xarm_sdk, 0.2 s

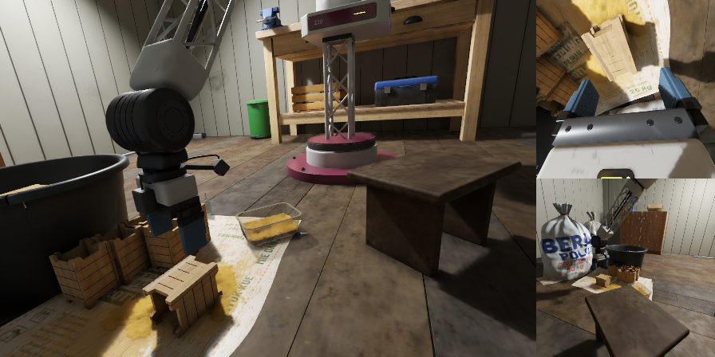R 1064 -82 173, -1 0 -100, 27 96 0, 94. Camera 1355 244 377, -86 -43 -29, -42 90 -9
arm.set_servo_cartesian([1064.1, -81.9, 173.4, -179.9, -0.5, 164.1])
arm.set_gripper_position(850)

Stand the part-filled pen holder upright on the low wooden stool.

arm.set_servo_cartesian([1085.3, -98.4, 152.4, -180.0, -0.2, 164.0])
